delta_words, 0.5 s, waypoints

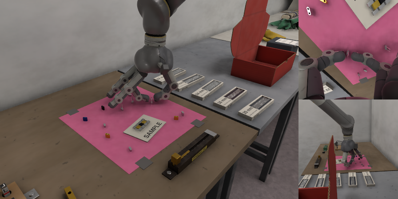R 6 364 641, -5 100 -2, -97 -5 -23, 13, tips 0 -19 158, 30 124 158, 0 17 160, -30 124 157. Base. Camera 379, 0 49 87, 100 0 0

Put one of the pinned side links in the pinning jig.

R left 1 down 8 tipaway 0 open 1t500500500i500501500m500500500r500500500 B500500500
